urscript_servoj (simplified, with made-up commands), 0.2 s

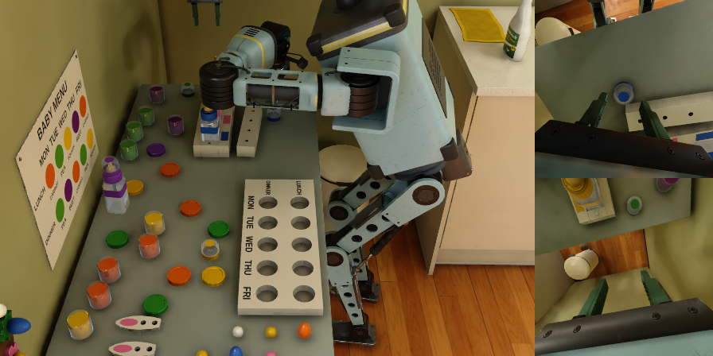R joints 127 37 -85 80 96 -103 125, 580 -241 193, 0 -1 -100, 99 17 0, 57. L joints 118 11 -91 122 -90 89 -87, 316 -13 69, 0 0 -100, 30 95 0, 57. Torso joints 398. Base. Camera 30 1549 1050, 15 -76 -63, -98 -19 0
right: servoj([2.2235, 0.6404, -1.4784, 1.3968, 1.6705, -1.7947, 2.1760])
right: rq_move(122)
left: servoj([2.0522, 0.1890, -1.5811, 2.1232, -1.5718, 1.5569, -1.5135])
left: rq_move(124)
set_torso([0.398])
set_base([0.000, 0.000, 0.0000])

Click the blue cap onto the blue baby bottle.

left: servoj([2.0406, 0.1892, -1.5945, 2.1226, -1.5895, 1.5495, -1.5145])
